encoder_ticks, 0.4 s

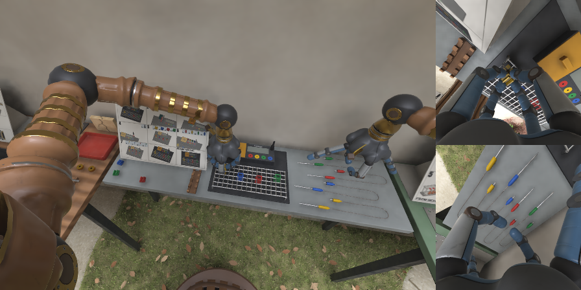R joints 70 86 -98 111 83 -84 44, 611 -410 134, 0 0 -100, 100 -5 0, 16, tips 0 -18 163, 146 0 158, 0 18 163, -146 0 158. L joints 32 89 -111 111 81 -71 -99, 589 72 53, 0 0 -100, 100 1 0, 19, tips 0 18 179, 19 0 180, 0 -20 179, -19 0 178. Torso joints 387. Base. Camera 113 11 767, 63 11 -77, 17 -99 0
2849,3028,933,3309,2997,1097,2544,16,0,-18,163,146,0,158,0,18,163,-146,0,158,2417,3055,787,3310,2965,1238,920,19,0,18,179,19,0,180,0,-20,179,-19,0,178,387,0,0,2048

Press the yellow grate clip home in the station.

2849,3028,933,3309,2997,1097,2544,16,0,-18,163,146,0,158,0,18,163,-146,0,158,2416,3047,780,3306,2955,1242,921,3,0,11,176,8,0,174,0,-9,174,-9,0,173,387,0,0,2048
